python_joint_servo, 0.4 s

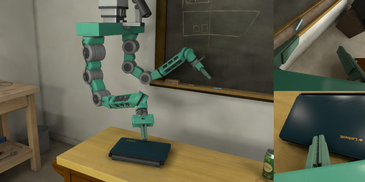R joints 19 -8 32 83 131 80 13, 534 -519 41, 45 -58 -68, -80 -61 0, 2. L joints 15 -5 51 83 136 105 -21, 574 434 214, 59 35 -72, 51 -86 0, 104. Torso joints 564. Base. Camera 1112 -1634 634, -47 84 -26, 87 49 1
right.servo_j([0.324, -0.135, 0.553, 1.444, 2.287, 1.388, 0.229])
right.gripper.move(0.002)
left.servo_j([0.259, -0.081, 0.893, 1.443, 2.375, 1.834, -0.372])
left.gripper.move(0.104)
torso.move(0.564)
base.move(0.000, 0.000, 0.000)

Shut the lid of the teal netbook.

right.servo_j([0.323, -0.135, 0.550, 1.443, 2.288, 1.383, 0.233])
right.gripper.move(0.006)
